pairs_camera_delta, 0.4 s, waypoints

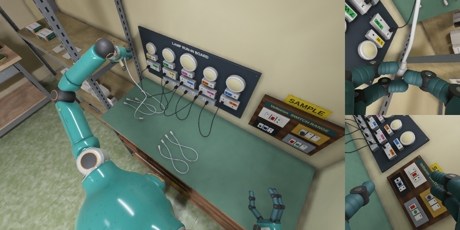R 352 310 684, 1 -87 49, 46 -43 -78, 79, tips 0 -48 146, 12 47 147, -12 48 147. L -250 -295 902, 5 -16 99, -90 41 11, 0, tips 0 10 131, 12 -13 132, -12 0 127. Base. Camera 1024, -7 -55 -83

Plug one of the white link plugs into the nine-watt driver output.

R: position x=+0 y=+0 z=+0 grip=+1 thumb thumb_x=+0 thumb_y=+0 thumb_z=+0 index index_x=+0 index_y=+0 index_z=+0 middle middle_x=+0 middle_y=+0 middle_z=+0 | L: position x=+75 y=+43 z=+41 rotation rx=-3.3 ry=+1.6 rz=+10.2 thumb thumb_x=+0 thumb_y=-6 thumb_z=-4 index index_x=+0 index_y=+11 index_z=-6 middle middle_x=+0 middle_y=-1 middle_z=+1 | base forward=+0 left=+0 turn_left=+0.0
